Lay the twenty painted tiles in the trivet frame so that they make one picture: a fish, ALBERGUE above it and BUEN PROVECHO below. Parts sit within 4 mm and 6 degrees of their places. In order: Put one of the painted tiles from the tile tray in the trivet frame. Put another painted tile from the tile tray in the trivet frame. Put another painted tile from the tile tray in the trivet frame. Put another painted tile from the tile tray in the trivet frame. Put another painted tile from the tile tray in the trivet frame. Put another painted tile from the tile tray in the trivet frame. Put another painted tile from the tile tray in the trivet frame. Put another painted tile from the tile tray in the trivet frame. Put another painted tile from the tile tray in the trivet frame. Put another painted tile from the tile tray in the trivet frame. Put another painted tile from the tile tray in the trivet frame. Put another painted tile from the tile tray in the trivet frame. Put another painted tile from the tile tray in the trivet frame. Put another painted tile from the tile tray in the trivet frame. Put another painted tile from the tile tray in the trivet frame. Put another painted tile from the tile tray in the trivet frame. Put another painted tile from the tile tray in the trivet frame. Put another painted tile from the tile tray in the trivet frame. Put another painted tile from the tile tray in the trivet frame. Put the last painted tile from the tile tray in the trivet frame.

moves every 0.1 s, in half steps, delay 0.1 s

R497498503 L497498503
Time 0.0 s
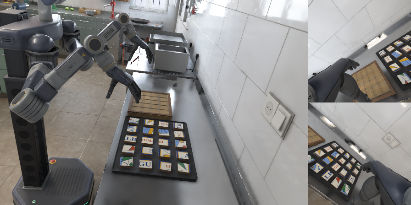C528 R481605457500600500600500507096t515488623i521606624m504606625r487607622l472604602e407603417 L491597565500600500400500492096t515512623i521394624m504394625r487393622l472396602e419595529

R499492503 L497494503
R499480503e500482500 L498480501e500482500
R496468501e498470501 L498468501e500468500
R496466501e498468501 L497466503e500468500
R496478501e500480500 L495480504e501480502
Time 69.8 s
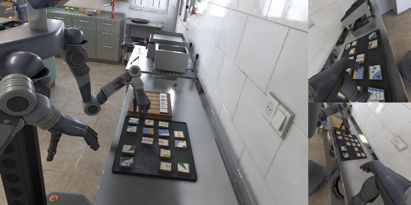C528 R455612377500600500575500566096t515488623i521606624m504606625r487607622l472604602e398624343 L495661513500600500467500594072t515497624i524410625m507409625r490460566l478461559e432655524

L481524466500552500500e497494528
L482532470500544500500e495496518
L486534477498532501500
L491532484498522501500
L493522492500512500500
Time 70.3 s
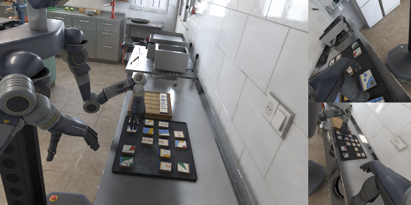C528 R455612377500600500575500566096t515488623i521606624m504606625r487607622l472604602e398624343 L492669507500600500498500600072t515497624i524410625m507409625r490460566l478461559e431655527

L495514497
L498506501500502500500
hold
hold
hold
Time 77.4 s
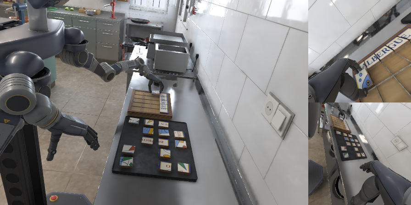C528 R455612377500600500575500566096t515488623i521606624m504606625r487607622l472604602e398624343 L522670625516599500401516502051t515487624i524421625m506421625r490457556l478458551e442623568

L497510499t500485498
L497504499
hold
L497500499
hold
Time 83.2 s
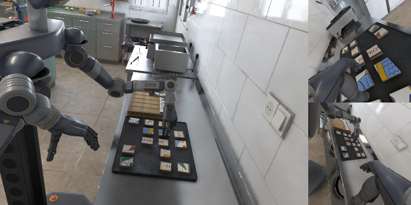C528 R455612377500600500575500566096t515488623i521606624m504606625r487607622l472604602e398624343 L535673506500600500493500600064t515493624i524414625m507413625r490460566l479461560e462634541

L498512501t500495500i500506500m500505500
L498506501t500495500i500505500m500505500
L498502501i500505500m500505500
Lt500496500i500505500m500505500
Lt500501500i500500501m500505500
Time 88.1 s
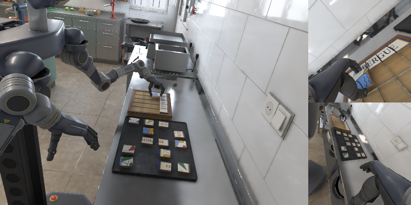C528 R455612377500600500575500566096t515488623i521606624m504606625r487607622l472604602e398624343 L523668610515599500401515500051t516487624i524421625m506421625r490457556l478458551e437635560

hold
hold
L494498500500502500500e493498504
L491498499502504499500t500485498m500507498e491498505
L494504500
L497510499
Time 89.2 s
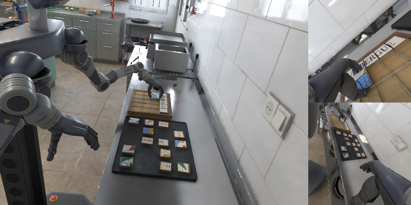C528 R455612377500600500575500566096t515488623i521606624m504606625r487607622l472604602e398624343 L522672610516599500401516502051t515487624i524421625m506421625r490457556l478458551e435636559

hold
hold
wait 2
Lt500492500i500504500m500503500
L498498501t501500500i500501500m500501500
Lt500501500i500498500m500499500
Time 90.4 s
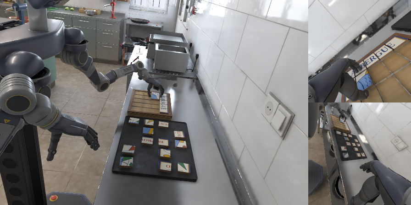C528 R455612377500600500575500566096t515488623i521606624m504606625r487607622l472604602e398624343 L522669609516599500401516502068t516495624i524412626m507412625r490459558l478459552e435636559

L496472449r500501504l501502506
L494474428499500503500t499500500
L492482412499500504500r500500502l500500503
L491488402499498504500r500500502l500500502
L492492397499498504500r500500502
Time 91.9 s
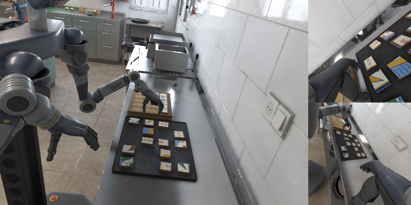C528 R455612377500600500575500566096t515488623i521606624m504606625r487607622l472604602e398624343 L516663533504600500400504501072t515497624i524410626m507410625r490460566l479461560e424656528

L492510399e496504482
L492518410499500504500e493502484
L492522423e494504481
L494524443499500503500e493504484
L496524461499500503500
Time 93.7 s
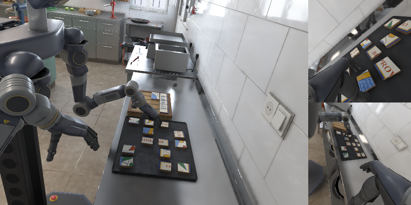C528 R455612377500600500575500566096t515488623i521606624m504606625r487607622l472604602e398624343 L514672507500600500400500500070t515496624i524411626m507411625r490460566l479461560e421658520

L498520501i500505500m500505500
L498516501499500498500t500496500i500505500m500505500
Lt500496500i500505500m500505500
Lt500496500i500505500m500505500
Lt500496500i500505500m500505500
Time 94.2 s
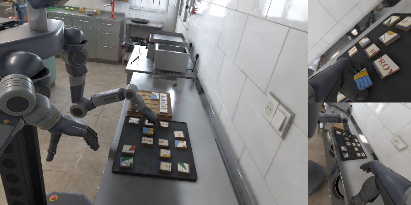C528 R455612377500600500575500566096t515488623i521606624m504606625r487607622l472604602e398624343 L514675507500600500400500500055t515489624i524419626m506419625r490460566l479461560e418658518

Lt500496500i500505500m500505500
Lt500501500i500501500m500499500
Lt500494500i499502500m500502500l500500499
Lt501488499i499504499m500504499r500500497l500500497
Lt501484498i499506499m500507498
Li500507499r500500497
Lt501485498i500509499m500509498r500500497l501500498
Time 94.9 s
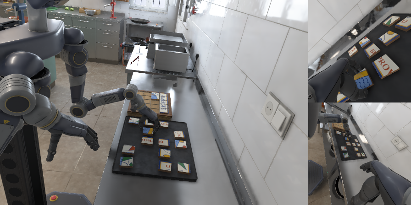C528 R455612377500600500575500566096t515488623i521606624m504606625r487607622l472604602e398624343 L514675507500600500400500500051t515487624i524421625m507421625r490460563l479460557e418658518

L499498503l501499498
L499488503r500500497l501499498
L499476503i499508499r500500497l500500498
L500464513
L501458529r500499497l500500498
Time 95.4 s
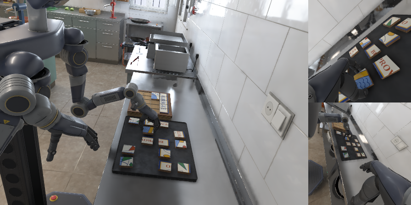C528 R455612377500600500575500566096t515488623i521606624m504606625r487607622l472604602e398624343 L514671508500600500400500500051t515488624i524421625m507421625r490460559l479460554e421658520

L502458550499500498500
L504464570501500496500
L507474586501500496500r499499499l500499498
L506482595499500496500
L507490599499500496500
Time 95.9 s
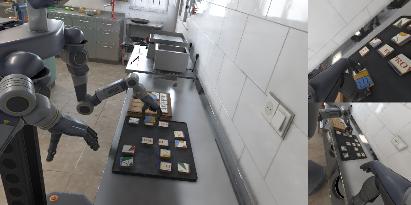C528 R455612377500600500575500566096t515488623i521606624m504606625r487607622l472604602e398624343 L515663524503600500400503500051t515488624i524421625m507421625r490459557l479459552e425656527

L508496601500500494500r500499499e502492533
L508500601500500494500e501490535
L505500599501500496500
L507498599501500496500
L507498599500500494500
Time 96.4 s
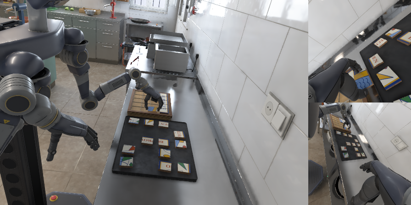C528 R455612377500600500575500566096t515488623i521606624m504606625r487607622l472604602e398624343 L518662552507600499400507500051t515488624i524421625m507421625r490458556l478459551e426653536

L507500599500500494500
L507500599502500493500
L507502599
L506506597501500496500
L505512587500500494500e507474540
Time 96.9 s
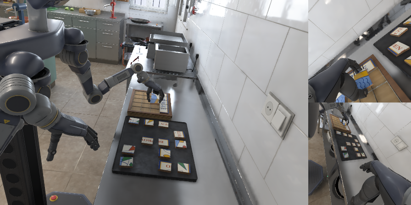C528 R455612377500600500575500566096t515488623i521606624m504606625r487607622l472604602e398624343 L521663581512599499401512501051t515488624i524421625m507421625r490458556l478459551e430647547

L505518574
L503518556
L502516537501500497500
L500512519
L499506509
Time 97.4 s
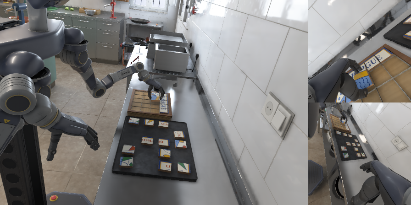C528 R455612377500600500575500566096t515488623i521606624m504606625r487607622l472604602e398624343 L522668595515599499401515501051t515488624i524421625m507422625r490458556l478459551e431643553

hold
hold
hold
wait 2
L499498496
hold
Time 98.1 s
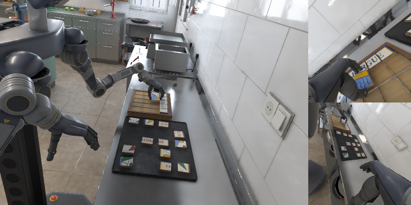C528 R455612377500600500575500566096t515488623i521606624m504606625r487607622l472604602e398624343 L522668595515599500401515501051t515488624i524421625m507422625r490458556l478459551e431643553

hold
L497498499
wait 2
L498504501499500498500
L496510501
L496514499
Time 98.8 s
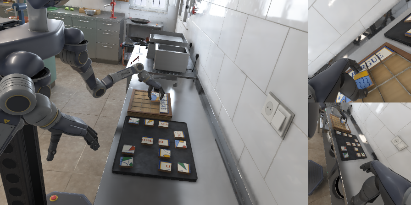C528 R455612377500600500575500566096t515488623i521606624m504606625r487607622l472604602e398624343 L522669595515599499401515501051t515488624i524421625m507422625r490458556l478459551e431643552

L497514499
L497510499
L497506499
hold
hold
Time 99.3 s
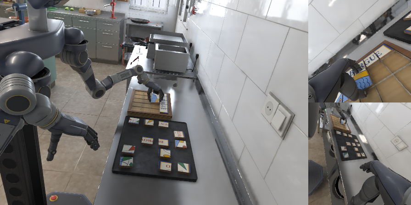C528 R455612377500600500575500566096t515488623i521606624m504606625r487607622l472604602e398624343 L522672595516599500401516501051t515488624i524421625m507422625r490458556l478459551e431644551

Lt500488499i500506500m499506499r500499500
L498498501t500496500i500502500m500502500r500499500
Lt500501500i500499500m500499500r500501500
L498496501t500502500i500498500m500498500r500501500
L497490499t500503500i500496500m500497500
L499482498t500504500i500496500m500496500
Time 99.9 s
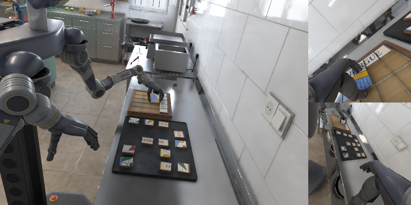C528 R455612377500600500575500566096t515488623i521606624m504606625r487607622l472604602e398624343 L522672595515599499401515501055t515490624i524420625m507420625r490458556l478459551e431644551

L502476487t500507500i500491500m500490500r500500503l500500503
L508470472r500501504l500501503
L514472451501502502500r500501507l501502506
L519476431l500501504
L525482414499500504500r500501504l500500503
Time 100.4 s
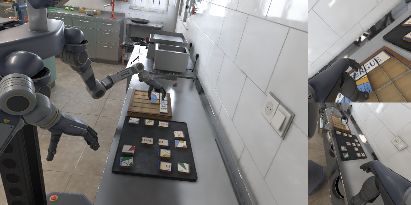C528 R455612377500600500575500566096t515488623i521606624m504606625r487607622l472604602e398624343 L524665587515599500401515502072t515497624i524411625m507410625r490459562l479460555e432645549

L528486405r500500502l500500502
L529494402499500504500r500500502e508510479
L529498402499500504500r500500502l500500502e511508482
L529498402501500504500l500500501e515506480
L528498400501500504500
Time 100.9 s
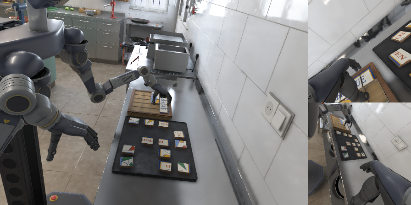C528 R455612377500600500575500566096t515488623i521606624m504606625r487607622l472604602e398624343 L532663561511599500401511501072t515497624i524410625m507410625r490460566l478460559e435648543

L528500400499500504500l501501501
L529500402
L529498402499500503500
L529498402499500504500
L529498402
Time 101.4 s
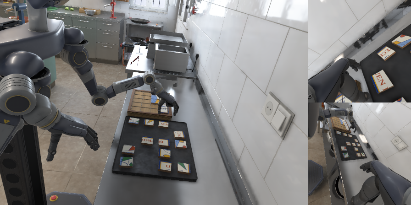C528 R455612377500600500575500566096t515488623i521606624m504606625r487607622l472604602e398624343 L541663531506600500400506501072t515497624i524410625m507410625r490460566l479461560e442647538

L529498402501502504500
L530498404e548482486
L530500404499500504500e549480484
L529504402e551480475
L527510403499500503500e549480469
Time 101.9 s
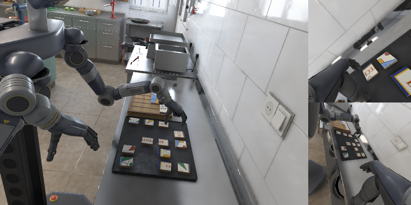C528 R455612377500600500575500566096t515488623i521606624m504606625r487607622l472604602e398624343 L549663507503600500400503502072t515497624i524410625m507410625r490460566l479461560e455643533

L524516412499500503500
L522522426501500502500
L516524446501500502500
L510522465
L505514482
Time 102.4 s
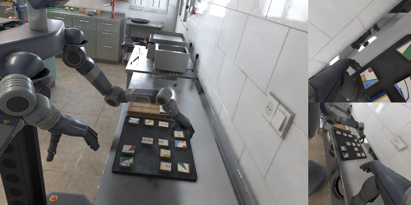C528 R455612377500600500575500566096t515488623i521606624m504606625r487607622l472604602e398624343 L555669487500600501400500501072t515497624i524410625m507410625r490460566l479461560e463639525

L501508491
hold
hold
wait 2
L497500503
L497500505
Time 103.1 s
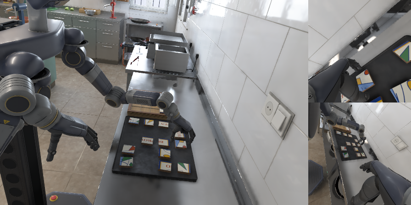C528 R455612377500600500575500566096t515488623i521606624m504606625r487607622l472604602e398624343 L556671485500600500400500502072t515497624i524410625m507410625r490460566l479461560e464640524

hold
hold
hold
L501510502t500495500i500505500m500505500
L503520501498500501500
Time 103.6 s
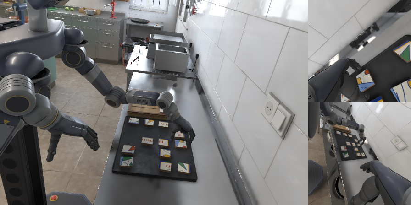C528 R455612377500600500575500566096t515488623i521606624m504606625r487607622l472604602e398624343 L556672485500600500400500501071t515496624i524411625m507410625r490460566l479461560e463640524

L501520502t500495500m500505500
L501512502t500495500i500505500m500505500
L499506503t500495500i500505500m500505500
Li500505500m500505500
Lt500496500i500505500m500505500
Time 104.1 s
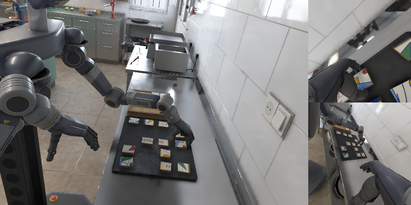C528 R455612377500600500575500566096t515488623i521606624m504606625r487607622l472604602e398624343 L556675485500600500400500502055t515489624i524419625m507419625r490460566l479461560e463640524

L498498501t500501500i500505500m500505500
Lt500499500i499501500m500501500
Lt500493500i499502500m500502500r500500499l500500499
Lt501486499i499503499m500503499r500500497l500500497
Lt501483498i500506499m499506498l501500497
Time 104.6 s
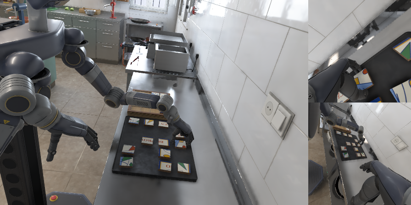C528 R455612377500600500575500566096t515488623i521606624m504606625r487607622l472604602e398624343 L556675485500600500400500502052t515488624i524421626m507421626r490460565l479461559e463640524

Lt501485498r500500497
Lt501485498i499509499m500508498r500500497l501499497
Li499509499
L498488501r500500497
L497476503t500485498r500500497l500500498
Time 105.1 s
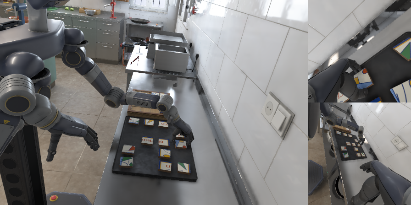C528 R455612377500600500575500566096t515488623i521606624m504606625r487607622l472604602e398624343 L556674485500600500400500502051t515487624i524421625m507421625r491460560l479460554e463640524

L494462515
L488454529r500499497l500500498
L482456548499500498500
L475464565501500496500
L468474582501500496500r499499499l500499499e462514538
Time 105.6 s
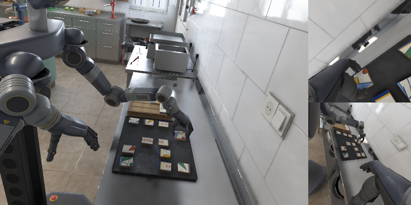C528 R455612377500600500575500566096t515488623i521606624m504606625r487607622l472604602e398624343 L553664495502600500400502501051t515487624i524421625m507421625r491459557l479460552e460641528

L465484593499500496500e454516538
L464492596499500496500e449520531
L464496596501500496500r500499499l500499499
L464498596501500496500
L463498594501500496500
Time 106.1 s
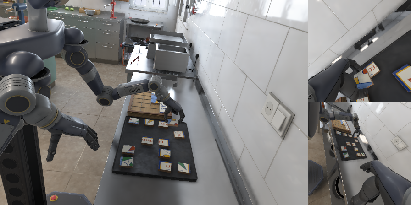C528 R455612377500600500575500566096t515488623i521606624m504606625r487607622l472604602e398624343 L544662520506600500400506501051t515487624i524421625m507421625r490458556l478459551e446647536

L464498596501500496500
L464500596
L464500596499500496500
L463500594501500496500e468504517
L463498594501500496500
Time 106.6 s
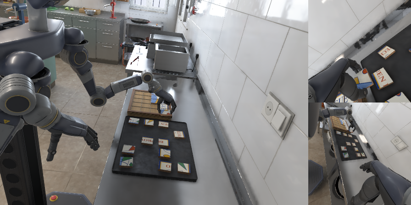C528 R455612377500600500575500566096t515488623i521606624m504606625r487607622l472604602e398624343 L534662546510599500401510501051t515487624i524421625m507421625r490458556l478459551e435649540

L464498596501500496500
L464504596501500496500
L465508593501500496500
L468514584499498496500
L471516573499498496500
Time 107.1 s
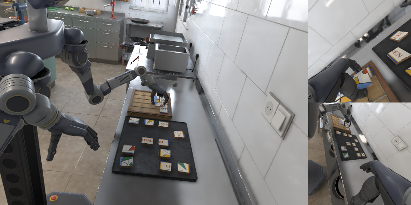C528 R455612377500600500575500566096t515488623i521606624m504606625r487607622l472604602e398624343 L525665573515599499401515501051t515487624i524421625m507421625r490458556l478459551e430649543

L478518554
L485518537
L492512520502500499500
L497506509
hold
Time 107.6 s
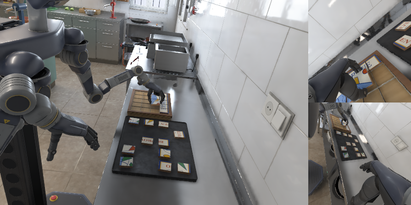C528 R455612377500600500575500566096t515488623i521606624m504606625r487607622l472604602e398624343 L522668581515599500401515501051t514487624i524421625m507421625r490458556l478459551e429649545

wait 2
L497498499
hold
L497498497
Lt502485498i500508499m499508498r500499500
hold
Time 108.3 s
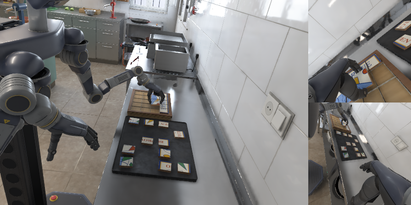C528 R455612377500600500575500566096t515488623i521606624m504606625r487607622l472604602e398624343 L522668580516599500401516501051t515487624i524421625m507421625r490458556l478459551e428649544

hold
L497506499497500499500
L496512499
L496516499
L496514499
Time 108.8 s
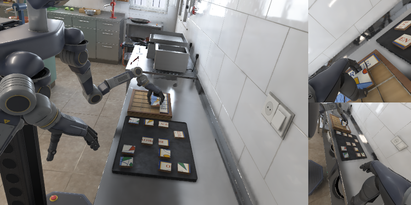C528 R455612377500600500575500566096t515488623i521606624m504606625r487607622l472604602e398624343 L522671580516599499401516501051t515487624i524421625m506421625r490457556l478459551e428649543

L498510501
L498506501
hold
hold
Lt500488499i500506500m500506500
L498498501t500496500i500502500m500502500
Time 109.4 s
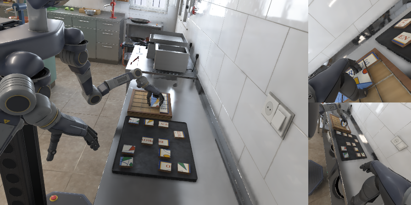C528 R455612377500600500575500566096t515488623i521606624m504606625r487607622l472604602e398624343 L522672580516599499401516501051t515487624i524421625m506421625r490457556l478459551e428650543

Lt500501500i500499500m500499500
L498496501t500502500i500498500m500498500
L498490501t500503500i500496500m500497500
L497482499t500504500i500496500m500495500e497496509
L497476490500506500500t500508500i500491500m500491500r500502503l500500503
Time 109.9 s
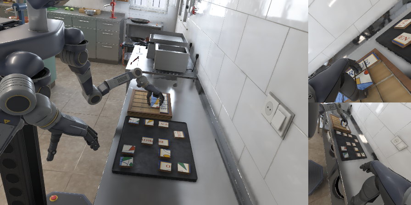C528 R455612377500600500575500566096t515488623i521606624m504606625r487607622l472604602e398624343 L522671580516599499401516501059t515491624i524417625m506418625r490457556l478459551e427649544

L496470482500516500500t500506500r500502506l500501503
L494472468499528503500r500501504l501502506
L492476456501540504500m500498500r500501503l500501503
L490482444502548506500r500500502
L490486436502554506500i499500500l500500502
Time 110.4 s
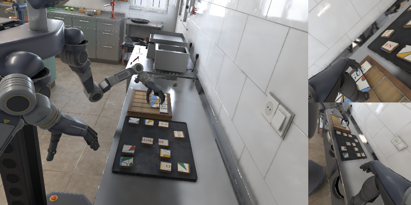C528 R455612377500600500575500566096t515488623i521606624m504606625r487607622l472604602e398624343 L520664568511599495407512535072t515497624i524410625m506410625r490459562l478460556e429647548

L489492434502556506500r500500502
L489496434502558506500r500500502
L489500434503558503500r500500502l500500502
L489498434503556503500r500500502
L489500434504556505500e523482513
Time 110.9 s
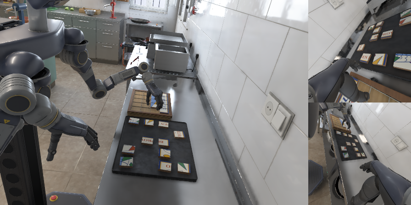C528 R455612377500600500575500566096t515488623i521606624m504606625r487607622l472604602e398624343 L517663552505600494434508575072t515497624i523410625m506410625r490459565l478460559e435643551

L489500434505556503500r500501501l501501501
L489504434505556503500
L489508434505556503500
L491516440504552501500
L491522448503544501500
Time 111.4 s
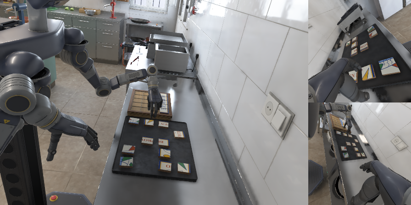C528 R455612377500600500575500566096t515488623i521606624m504606625r487607622l472604602e398624343 L514666533501600498485502599072t515497624i523410625m506410625r490460566l479461560e442639552

L492524463503532501500
L494522475502520499500
L496516487502512499500
L496510495
hold
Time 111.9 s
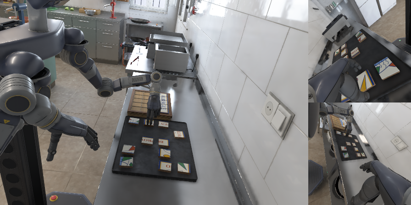C528 R455612377500600500575500566096t515488623i521606624m504606625r487607622l472604602e398624343 L513671528500600500499500600072t515497624i523410625m506410625r490460566l479461560e445639550

hold
hold
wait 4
L501510502t500495500i500505500m500505500
L501520502
L500522500498502501500t500495500m500505500
